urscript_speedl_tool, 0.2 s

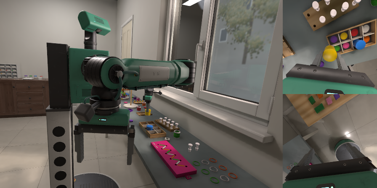R -77 232 352, 1 100 0, -100 1 0, 110. L 74 362 1233, 1 100 0, -16 0 -99, 46. Base. Camera 494, 1 19 98, 100 -6 0

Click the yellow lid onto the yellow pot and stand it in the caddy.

speedl(in_tool([0.000, 0.000, 0.000, 0.00, 0.00, 0.00]), a=5) # right
rq_move(0) # right
speedl(in_tool([0.139, 0.159, 0.005, 0.00, -0.03, 0.69]), a=5) # left
rq_move(177) # left
set_base([0.000, 0.000, 0.00])
